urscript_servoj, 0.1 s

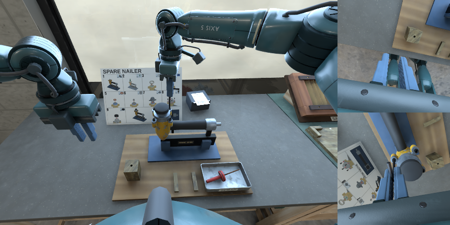R joints 107 11 -103 69 -70 88 -23, 529 -31 308, -1 1 -100, -98 21 1, 4. L joints 116 54 -107 124 -76 85 -114, 365 201 288, 1 -1 -100, -1 -100 1, 19. Torso joints 459. Base. Head -3 42. Camera 112 -4 593, 74 -4 -67, -5 -100 0
servoj([1.8752, 0.1892, -1.7986, 1.1956, -1.2207, 1.5303, -0.3969]) # right
rq_move(245) # right
servoj([2.0319, 0.9507, -1.8758, 2.1698, -1.3179, 1.4772, -1.9829]) # left
rq_move(210) # left
set_torso([0.459])
set_base([0.000, 0.000, 0.0000])
set_head([-0.0523, 0.7389])

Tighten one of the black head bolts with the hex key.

servoj([1.8951, 0.1813, -1.8358, 1.2019, -1.1927, 1.5087, 0.0834]) # right
rq_move(254) # right
servoj([2.0321, 0.9508, -1.8755, 2.1689, -1.3173, 1.4777, -1.9839]) # left
set_base([0.000, 0.000, 0.0001])
